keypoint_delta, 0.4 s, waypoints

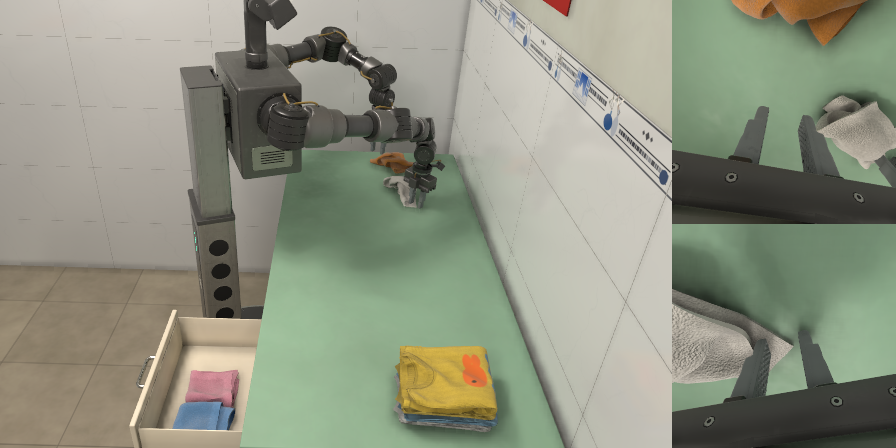R 323 1041 1832, -4 100 4, 70 6 -71, 30. L 189 935 2050, 0 100 0, 81 0 -59, 32. Base. Camera 1838, 2 53 85, 100 -3 0

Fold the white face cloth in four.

R500506500504500496496500504 L500499501501500499500501498 B500500500
